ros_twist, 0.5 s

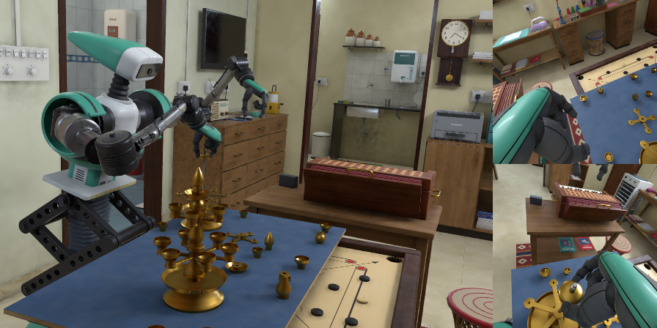R 371 92 283, -27 24 -93, 64 77 1, 19, tips 16 25 124, 15 73 125, 7 45 63, -10 43 56, -22 42 51. L 462 301 412, 0 -36 -93, -100 0 -1, 29, tips 14 -16 125, 15 -77 125, 7 -43 74, -10 -41 66, -22 -39 59. Base. Camera 1075 -1380 581, -34 92 -20, 93 36 6

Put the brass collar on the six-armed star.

right_twist: {linear: {x: 0.000, y: 0.001, z: -0.160}, angular: {x: 0.02, y: 0.00, z: 0.00}}
right_gripper: {position: 0.004}
right_thumb: {thumb_x: 0.000, thumb_y: 0.000, thumb_z: 0.000}
right_index: {index_x: 0.000, index_y: 0.000, index_z: 0.000}
right_middle: {middle_x: 0.000, middle_y: 0.000, middle_z: 0.000}
right_ring: {ring_x: 0.000, ring_y: 0.000, ring_z: 0.000}
right_little: {little_x: 0.000, little_y: 0.000, little_z: 0.000}
left_twist: {linear: {x: 0.000, y: 0.000, z: 0.000}, angular: {x: 0.00, y: 0.00, z: 0.00}}
left_gripper: {position: 0.029}
left_thumb: {thumb_x: 0.000, thumb_y: 0.000, thumb_z: 0.000}
left_index: {index_x: 0.000, index_y: 0.000, index_z: 0.000}
left_middle: {middle_x: 0.000, middle_y: 0.000, middle_z: 0.000}
left_ring: {ring_x: 0.000, ring_y: 0.000, ring_z: 0.000}
left_little: {little_x: 0.000, little_y: 0.000, little_z: 0.000}
cmd_vel: {linear: {x: 0.000, y: 0.000}, angular: {z: 0.000}}
